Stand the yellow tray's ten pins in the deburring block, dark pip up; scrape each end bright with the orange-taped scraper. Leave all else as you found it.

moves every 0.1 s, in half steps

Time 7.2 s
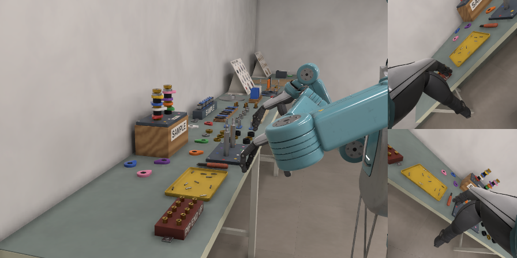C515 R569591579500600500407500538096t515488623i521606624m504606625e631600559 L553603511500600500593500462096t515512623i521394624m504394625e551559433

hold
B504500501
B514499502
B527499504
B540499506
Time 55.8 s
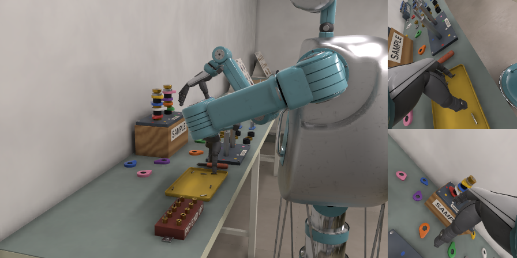C515 R503581648500600500401500515096t515488623i521606624m504606625e568583619 L519626576500596471498471404050t515498624i515408625m507457574e508563496

L500512500
L500508500
hold
L500502500
hold
hold
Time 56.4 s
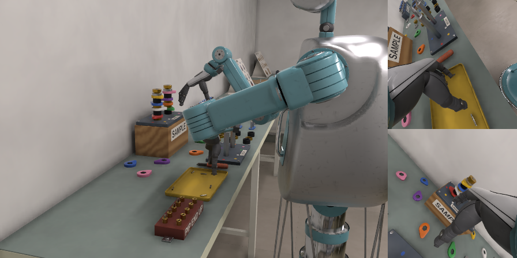C515 R503581648500600500401500515096t515488623i521606624m504606625e568583619 L519628576500596471498471404050t515498624i515409625m507457574e509564496

hold
Li500499501
L502502499
hold
Li501500500
hold
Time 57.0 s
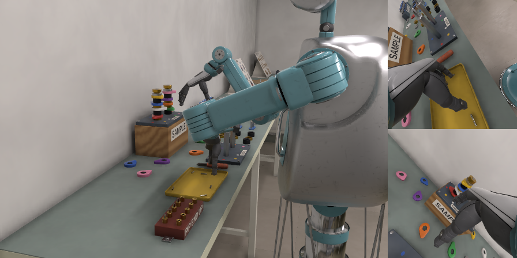C515 R503581648500600500401500515096t515488623i521606624m504606625e568583619 L520628576500596471498471404051t515498624i515408626m507457574e509564496

hold
L500502497
L500502494
L499502490
L500502487i500500499
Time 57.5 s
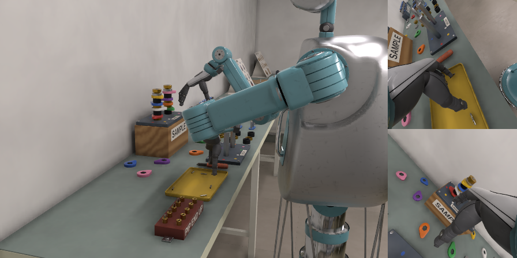C515 R503581648500600500401500515096t515488623i521606624m504606625e568583619 L520628575500596471498471404051t515498624i515407626m507457574e508564495

L500502482
L500502479
L499502480
L499500483i500502501
L499498490
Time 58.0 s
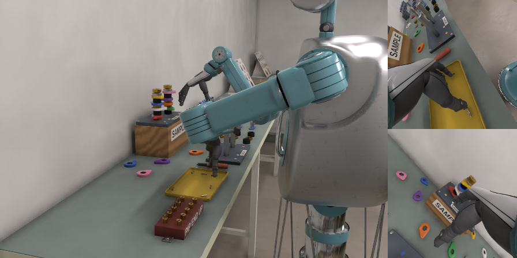C515 R503581648500600500401500515096t515488623i521606624m504606625e568583619 L520627571500596471498471404052t515498624i515406625m507457574e507564491

L499498496
L501496502e498490504
hold
hold
L498500501i500499500
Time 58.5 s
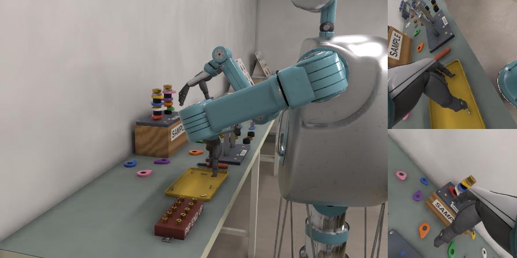C515 R503581648500600500401500515096t515488623i521606624m504606625e568583619 L520627570500596471498471404050t515498624i515409626m507457574e506563491

Lt500499500i500502499
L497500505506500495500t501495496i500508490
L495500510512500487500t500490489i500512484
L487500522519500476500t501488483i501510484
L480502532525500468500t500491486i501509491
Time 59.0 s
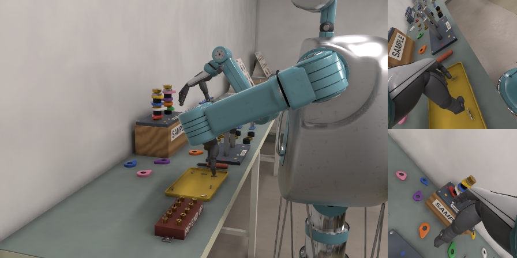C515 R503581648500600500401500515096t515488623i521606624m504606625e568583619 L519627573509597478495479402034t516488615i516421611m507457574e507565489

L477506538526500465500t501490492i502510497
L479510534525502468500t501490497i501510499
L487510524519504476500t501490499i501512500
L493510514513502484500t501491499i501505500
Li501505500
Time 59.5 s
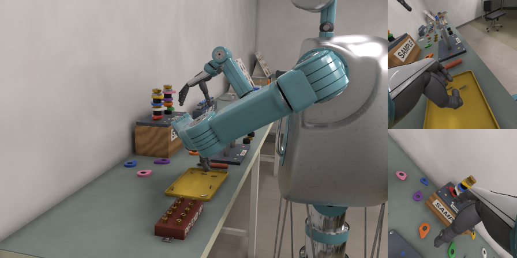C515 R503581648500600500401500515096t515488623i521606624m504606625e568583619 L515629581533594496491499400012t517473607i518436608m507457574e511572491

Lt500495500i500503500
Lt499502500i500503499
L500502500500500500500t500498497i501509496m500500498
Lt500499500i500501500m500500501
Lt501497500i500499501
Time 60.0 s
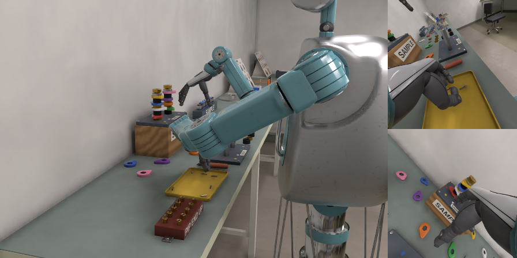C515 R503581648500600500401500515096t515488623i521606624m504606625e568583619 L515629581534594497491500400004t517469605i519443606m507457573e512573491

Lt501496500i500501500m500499500
Lt500499501i499498501m500499500
Li500498500
L500498500
Li500499500
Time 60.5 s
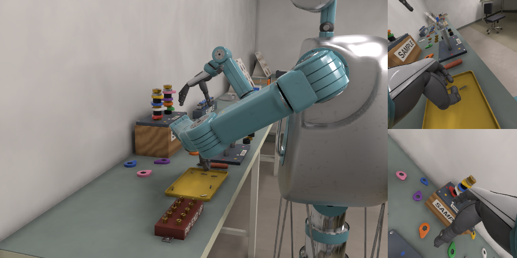C515 R503581648500600500401500515096t515488623i521606624m504606625e568583619 L515629581534594497491500400005t518467607i518439607m507456574e512573491

hold
hold
L509512498500502500500
L519524497
L520528496500502500500
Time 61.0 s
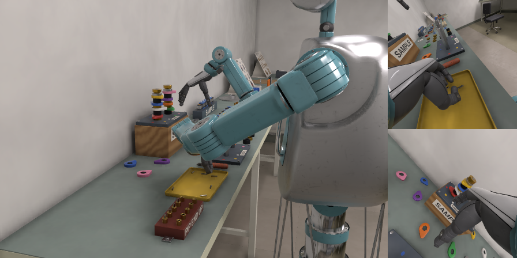C515 R503581648500600500401500515096t515488623i521606624m504606625e568583619 L518632581534594496490500401005t517467607i518439608m507456574e513574491

L513524497500502500500
L507520499
L503518500
L500512500
L500508500
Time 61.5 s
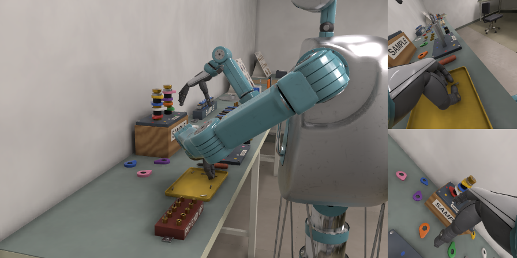C515 R503581648500600500401500515096t515488623i521606624m504606625e568583619 L519636581534594496489500401005t518467607i518439608m507456574e515576491

hold
hold
hold
Lt500496500i500504500
Lt500495500
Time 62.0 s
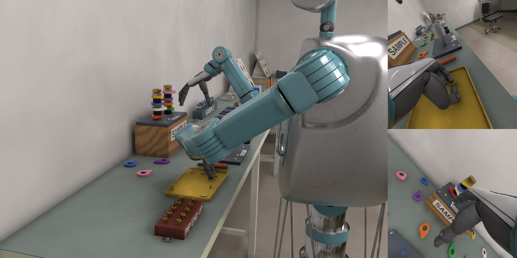C515 R503581648500600500401500515096t515488623i521606624m504606625e568583619 L519636581534594496489500401003t518466606i518440608m507456574e515576491

Li501505500
Li501505500
hold
Li500505500
Lt499498500
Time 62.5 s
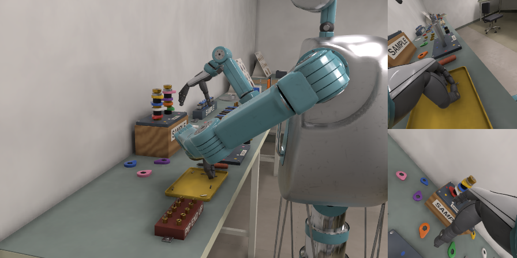C515 R503581648500600500401500515096t515488623i521606624m504606625e568583619 L519636581534594496489500401000t518463606i519447608m507456574e515576491

hold
Lt500501499i500501499
Lt500499498i501503498m500501498
Lt500498498m500500497
Lt500497499m500500497
Lm500500497
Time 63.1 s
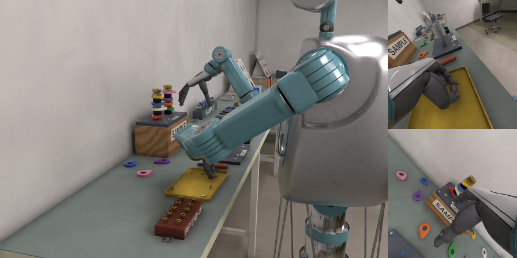C515 R503581648500600500401500515096t515488623i521606624m504606625e568583619 L519637581534594496489500401000t518463605i520447607m507456571e515576491

Li500503499m500500497
Lm500500497
L500502497t500498499m500500497
L500494497i500502499m500500497
L499486498
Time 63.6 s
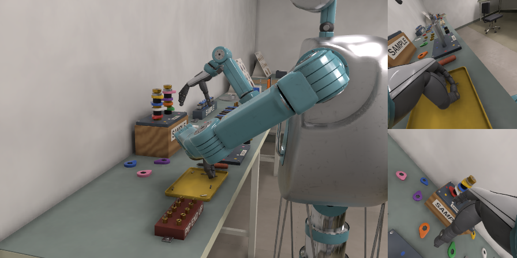C515 R503581648500600500401500515096t515488623i521606624m504606625e568583619 L519636581534594496489500401000t518463606i519448608m507456566e514576491

L500476500t500499500
L500476500m500500501
L500484500
Lt500498499m500500502
hold
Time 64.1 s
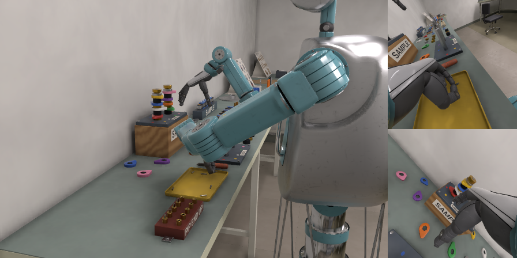C515 R503581648500600500401500515096t515488623i521606624m504606625e568583619 L519632581534594496489500401000t518464606i519448608m507456567e513575490

hold
L498488494501500507500
L495476488501498517500e477480473
L491468474503496531500
L485466458504496541500
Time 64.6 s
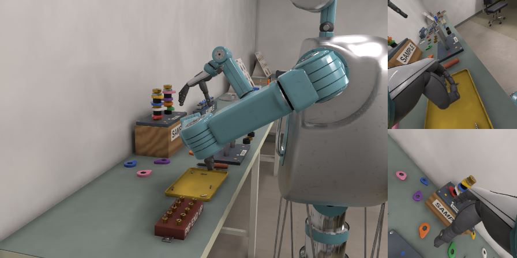C515 R503581648500600500401500515096t515488623i521606624m504606625e568583619 L517627577517598498491500400000t518463606i519448608m507456568e509571485

L478462437504496551500
L474462423504494557500
L472466411504494557500
L468472407504496554500
L465476403501496551500
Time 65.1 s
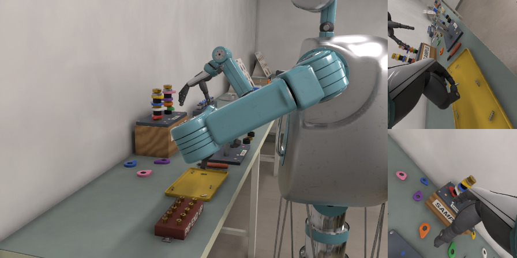C515 R503581648500600500401500515096t515488623i521606624m504606625e568583619 L508618555468595502496500400000t518463606i519448608m507456568e504566462

L467482402501494551500
L467486402500494552500
L465492403498494554500
L465498403498494557500e535506418
L466506408499494558500e542510423
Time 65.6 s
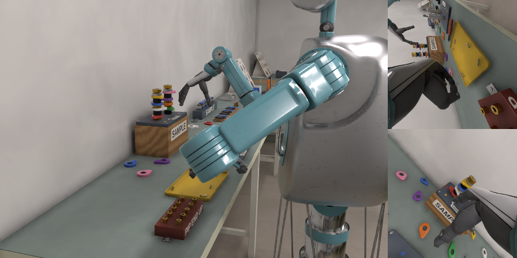C515 R503581648500600500401500515096t515488623i521606624m504606625e568583619 L497615529428569499501500400000t518463606i519448608m507456568e510568439

L472512421499494558500e543518440
L480518439497494555500
L486522459498496544500
L492524475499498533500
L495520488498500520500
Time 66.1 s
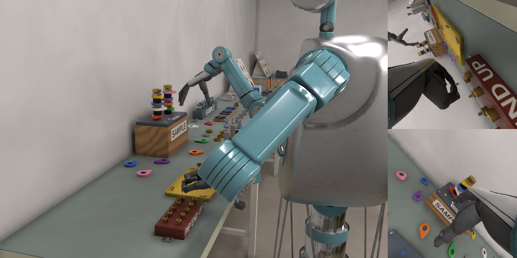C515 R503581648500600500401500515096t515488623i521606624m504606625e568583619 L492619516407536496505500400000t518463606i519448608m507456568e520573429

L499516496499500508500
hold
hold
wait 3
L500506500
L500510500
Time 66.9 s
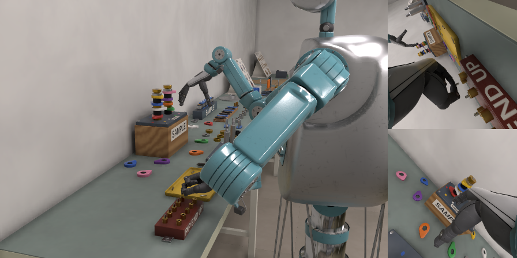C515 R503581648500600500401500515096t515488623i521606624m504606625e568583619 L492621516406534495505500400000t518463606i519448608m507456568e521575429

L500510500
L500508500
L500508500
L500508500
L500506500
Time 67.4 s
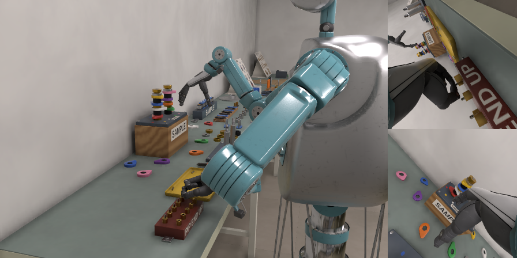C515 R503581648500600500401500515096t515488623i521606624m504606625e568583619 L492623516406534495505500400000t518463606i519448608m507456568e521576429

L500506500
hold
hold
hold
L500500500500498500500t500499500i500501500
L500500500500496500500t500499500i500501500
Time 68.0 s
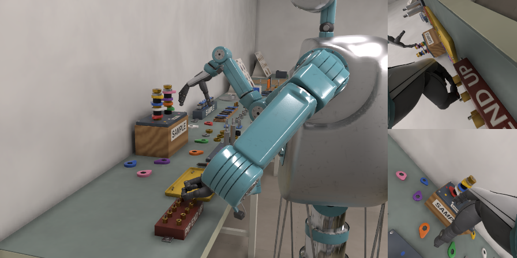C515 R503581648500600500401500515096t515488623i521606624m504606625e568583619 L492624516406534495505500400000t518463606i519448608m507456568e521576430

L500500500500496500500t500501500i500499500
L500498500500496500500t500502500i500498500
L503486503502496496500t500503500i500497499
L509472508504494489500t500507500i499491500m500500502
L511464517509484479500t499511500i498487500m500501503
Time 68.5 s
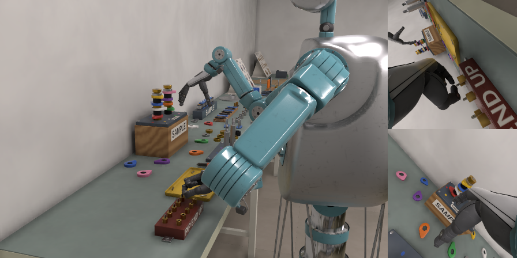C515 R503581648500600500401500515096t515488623i521606624m504606625e568583619 L493621516408538492510501400002t518467606i519444607m507456568e521576431

L515462527514474470500t499515501i498483500m499500505e484512540
L515466540517466465500t498516504i498482500e484522561
L517468551522464461500t497516511i498482508m500500503e488530576
L520474561525462461500t498515515i498482517e496538585
L520480567529462463500t502514514i499486516m500500501e504538591
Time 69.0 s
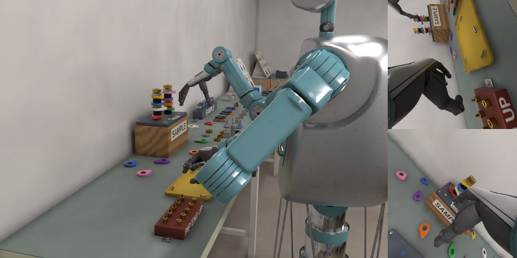C515 R503581648500600500401500515096t515488623i521606624m504606625e568583619 L498614527430567477539510409039t515490617i515415617m506457574e518583447

L518488574531462466500t501508507i500493508e514538591
L518494577535464467500t501503503e523536586
L518500577539464472500t500501500e529534578
L515506574542464475500t500501500
L514514569542466478500t499501500
